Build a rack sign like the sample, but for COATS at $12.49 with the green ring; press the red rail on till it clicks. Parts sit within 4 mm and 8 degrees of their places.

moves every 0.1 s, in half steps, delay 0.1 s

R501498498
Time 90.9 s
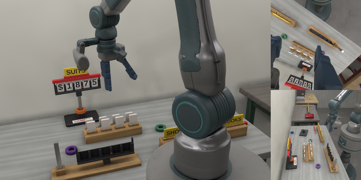C524 R474607497500600500415500448090e529490438

E508496
E527487
E544479
E546478
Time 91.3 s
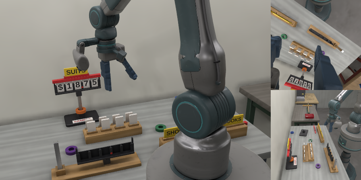C524 R474607497500600500415500448090e529490438

hold
hold
hold
hold
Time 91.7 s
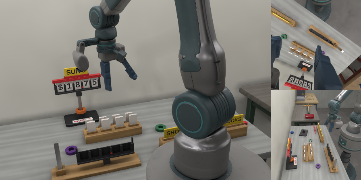C524 R474607497500600500415500448090e529490438

hold
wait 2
B498498500
B492490500
B483478500
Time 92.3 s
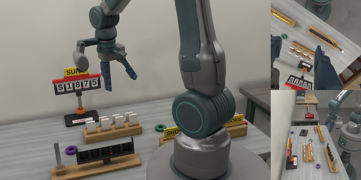C524 R474607497500600499415500448090e529490438

B474466500
B468459500
B466457500
B469461500
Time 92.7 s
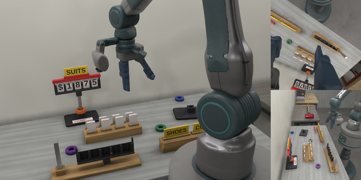C524 R494607495500600500415500448090e545490436

B475469501
B485480500
hold
hold
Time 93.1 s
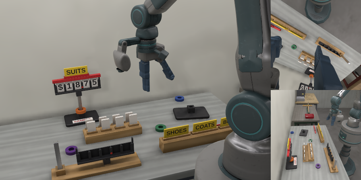C524 R508607493500600500415500448090e561490435

hold
hold
hold
hold
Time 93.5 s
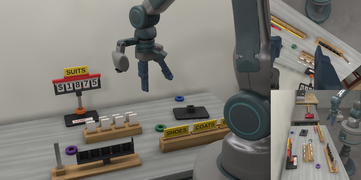C524 R507607493500600500415500448090e562490435

hold
R483504497505500503500
R463510492509502508500
R436520487515504514500
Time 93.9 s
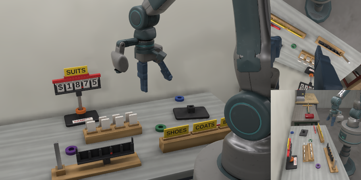C524 R505608493499600502415500448090e561490434

R416526485521506520500
R405528484524506526500
R402526481522506531460
R399526481517508535460
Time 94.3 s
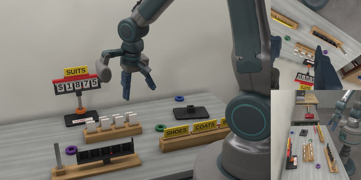C524 R487614490485598517413495451090e557491434

R395530481513508536460
R393530478506508534460
R394530478501506527465
R396530479499508513500
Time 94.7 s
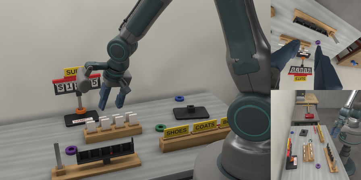C524 R465621486465590525413479456044e548493436

R400532476498510499500
R400534477502512490500
R401534479507514486500
R403534481514514483500
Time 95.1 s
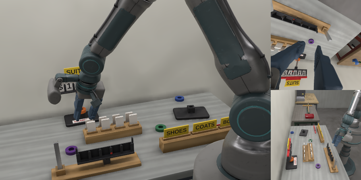C524 R443628481470591528409481462034e530501438

R409534484519514485500
R421538486521512487500
R437542488519510491500
R460542493514506496500
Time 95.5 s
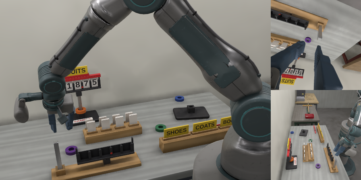C524 R425637478484590541405497470034e509515435

R482536497509502498500
R496524501
R501514498
R502504499
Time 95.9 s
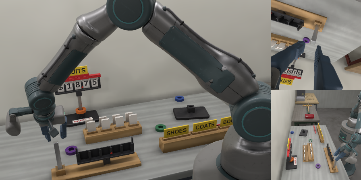C524 R420645477487588546404500472034e500523434

hold
hold
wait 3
R504494499
hold
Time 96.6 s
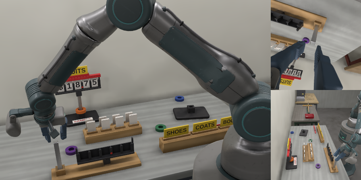C524 R420645477487588546404500472034e500524434

R504494499
R504496499
hold
R504500499
R504514499
R504534499
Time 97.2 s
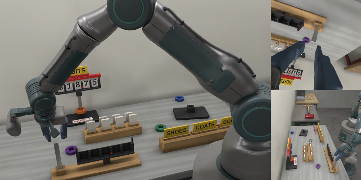C524 R421645477487588546404500472034e500523434

R506546500500498500500
R506548500
R508536500498498499500
R506524500
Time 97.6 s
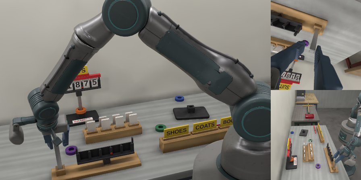C524 R422654477486588546404500471034e496528435

R506514500500500500500
R506510500
hold
hold
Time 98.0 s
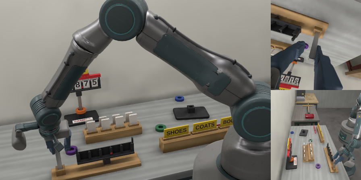C524 R422658477487588546404501471034e495530435

R502496499500500500466
hold
hold
hold
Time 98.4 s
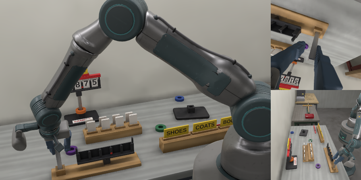C524 R422659477487588546404501471026e495530435

hold
hold
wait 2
R502480499
R504462501499500502500
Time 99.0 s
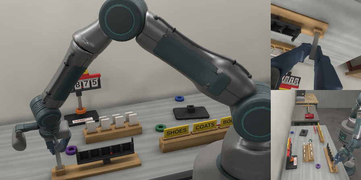C524 R422658477487588546404501471015e495530435

R506440502496498505500
R511430505493498510500
R518432510486496519500
R525442515483494524500
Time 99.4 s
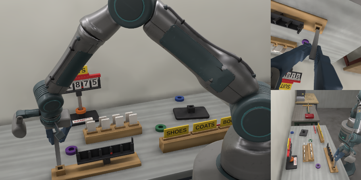C524 R423646478481589542405494470015e501523435

R533442525480494528500
R540440531479494526500
R540446530482496523500
R534458524488498516500
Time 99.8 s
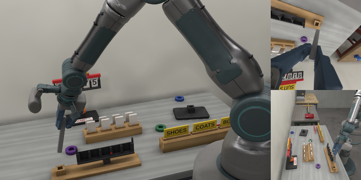C524 R430634484462588528410472468015e516510441

R523470515494498509500
R516478509497498505500
R513486507497498504500
R509490504
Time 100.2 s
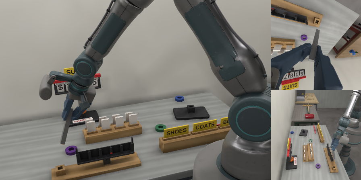C524 R434629487456587524412464468015e524505443

R504494501500500502500
hold
hold
hold
hold
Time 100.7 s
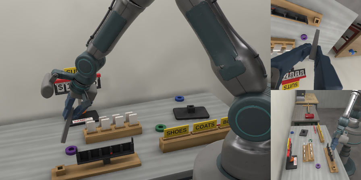C524 R434629488455586523413463468015e525505443

R504496499
Re504508499
Re509514496
Re513520494
Re513520494
Re516522493
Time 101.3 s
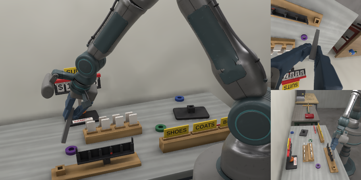C524 R435629488455586523413463468015e527507442

R502494498e518526493
Re520530492
Re520532492
Re518532491
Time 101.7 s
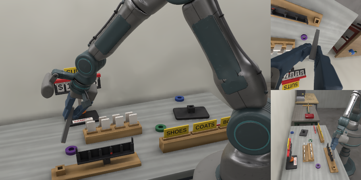C524 R435628488455586523413463469015e531512440

Re518532493
Re518532493
Re516534493
Re516534493
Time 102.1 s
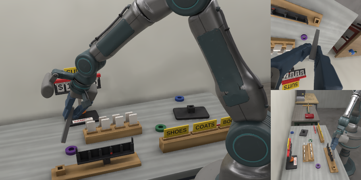C524 R434628488455586523413463468015e536518438

R504496499e516534493
R504498499e513530494
Re509526496
Re507522497
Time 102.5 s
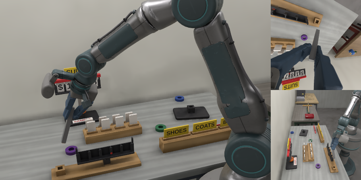C524 R435629488455586523413463468015e539525437

Re504518499
hold
hold
hold
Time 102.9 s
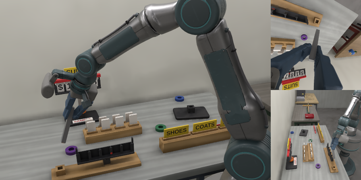C524 R435628488455586523413463468015e541529436

hold
R518500512
R536502525500502498500
R559502544501502496500
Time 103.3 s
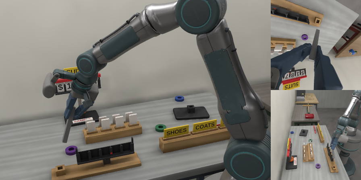C524 R436629489455586523412463468015e541528436

R575502557503504496500
R585502567505506495500
R589502570507506493500
R589502571507506493500
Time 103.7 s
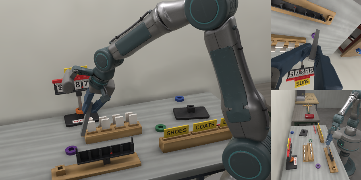C524 R452630502459587526411466470015e547527438

R589504571507508493500
R589502572509508493500
R590502571509508493500
R590502571509508493500
